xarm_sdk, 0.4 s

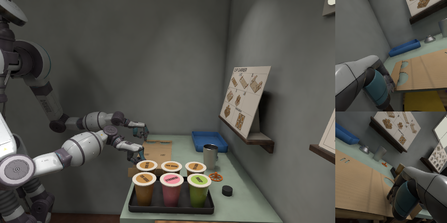R 685 -48 817, 34 -24 -91, 83 -38 41, 0, tips 29 54 100, 27 55 152, 8 54 93. L 680 368 823, 39 -4 -92, -88 -31 -36, 0, tips 30 -54 100, 26 -58 153, 8 -55 93. Base. Camera 764 -991 1335, 6 97 -22, 100 -6 2
right.set_servo_cartesian([684.9, -47.6, 816.7, 155.6, 3.8, 63.9])
right.set_gripper_position(0)
right.move_thumb(29.4, 54.3, 99.8)
right.move_index(26.7, 54.6, 151.8)
right.move_middle(8.2, 54.4, 93.4)
left.set_servo_cartesian([680.5, 367.9, 823.1, -158.4, -9.0, -74.1])
left.set_gripper_position(0)
left.move_thumb(29.7, -53.9, 100.0)
left.move_index(26.5, -57.8, 153.0)
left.move_middle(8.2, -54.7, 93.4)
base.move(0.0, 0.0, 0.0)

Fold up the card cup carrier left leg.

right.set_servo_cartesian([683.7, -45.1, 807.4, 156.4, 4.2, 64.2])
right.move_thumb(29.7, 54.3, 99.9)
right.move_index(28.6, 43.2, 147.1)
right.move_middle(8.1, 54.1, 93.8)
left.set_servo_cartesian([678.9, 352.2, 818.0, -157.4, -3.3, -73.7])
left.move_thumb(30.2, -54.6, 100.1)
left.move_index(26.3, -54.5, 151.9)
left.move_middle(8.2, -54.7, 93.3)
